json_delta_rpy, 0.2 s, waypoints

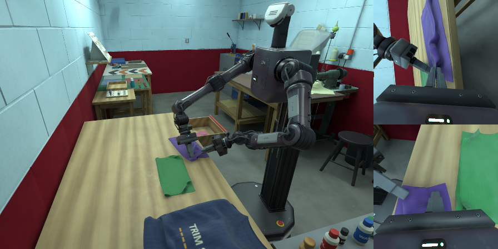R 526 117 817, -19 57 -80, 93 36 4, 0. L 452 102 831, 86 -24 -45, -44 12 -89, 3. Base. Camera 680 1085 1463, -12 -90 -42, -99 13 0

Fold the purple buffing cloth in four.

{"right": {"position": {"x": -0.8, "y": -0.3, "z": -1.6}, "rotation": {"roll": 0.3, "pitch": 0.2, "yaw": -0.4}, "grip": 0.04}, "left": {"position": {"x": -5.8, "y": 18.7, "z": 1.0}, "rotation": {"roll": 0.2, "pitch": 1.1, "yaw": -3.6}, "grip": 0.05}, "base": {"forward": -0.1, "left": 0.1, "turn_left": 0.0}}
